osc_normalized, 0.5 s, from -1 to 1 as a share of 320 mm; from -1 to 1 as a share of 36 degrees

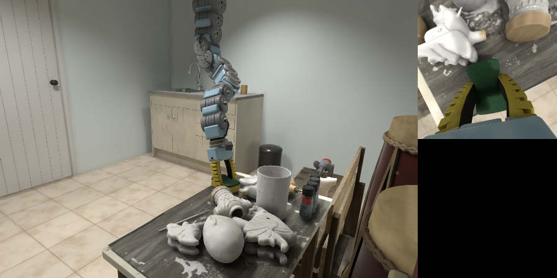R 210 -516 761, 22 -26 -94, -76 -65 0, 42. Base. Camera 187 -1357 1150, -5 96 -26, 100 5 2

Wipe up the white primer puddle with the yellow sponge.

[0.026, 0.045, 0.003, 0.000, 0.000, 0.000, 0.16, 0.000, 0.000, 0.000]
